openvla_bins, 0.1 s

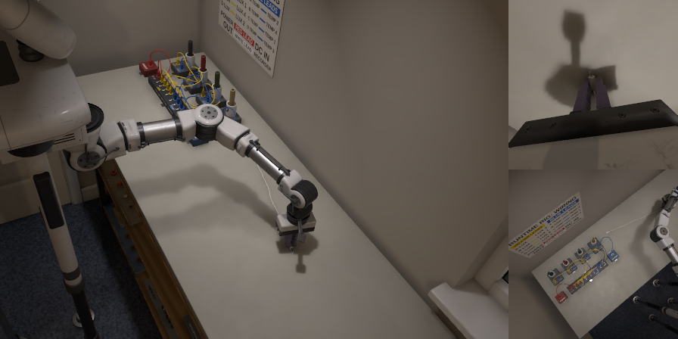R 115 230 1487, -10 72 69, -96 11 -26, 11. Base. Camera 2047, 10 -72 -69

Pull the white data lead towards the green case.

128 128 128 128 128 128 50 128 128 128
